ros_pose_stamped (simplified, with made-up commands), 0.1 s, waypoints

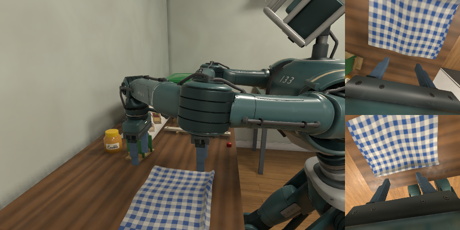R 343 164 934, -1 2 -100, -1 -100 -2, 70. L 533 162 934, 1 0 -100, 0 100 0, 70. Base. Camera 287 734 1248, 23 -93 -30, -97 -23 -3
right_pose: {position: {x: 0.3426, y: 0.1645, z: 0.9344}, orientation: {x: -1.000, y: 0.004, z: 0.003, w: 0.008}}
right_gripper: {position: 0.0696}
left_pose: {position: {x: 0.5325, y: 0.1620, z: 0.9341}, orientation: {x: 0.001, y: 1.000, z: -0.001, w: 0.006}}
left_gripper: {position: 0.0701}
base: {forward: 0.0000, left: 0.0000, turn_left: 0.000}

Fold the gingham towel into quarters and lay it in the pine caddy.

right_pose: {position: {x: 0.3414, y: 0.1626, z: 0.8864}, orientation: {x: -1.000, y: 0.005, z: 0.004, w: 0.008}}
left_pose: {position: {x: 0.5252, y: 0.1669, z: 0.8851}, orientation: {x: 0.001, y: 1.000, z: -0.001, w: 0.005}}
base: {forward: -0.0001, left: 0.0003, turn_left: 0.000}
